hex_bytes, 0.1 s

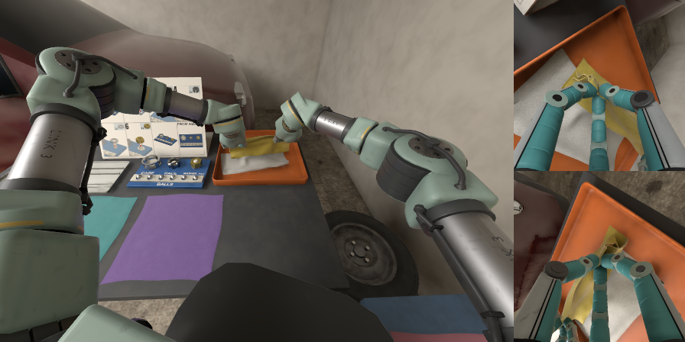R 102 391 623, -2 74 67, 2 67 -74, 3, tips 0 -9 147, 8 6 147, -8 6 147. L -83 408 614, -2 75 66, -3 -66 75, 4, tips 0 9 147, 9 -7 147, -9 -7 147. Base. Head 18 42. Camera 483, 0 67 74, 100 0 0

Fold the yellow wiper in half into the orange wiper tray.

8028198257E0801801FFF8008008008008008008008008008017E27FF812800802FFF800800800800800800800800800800800800800800
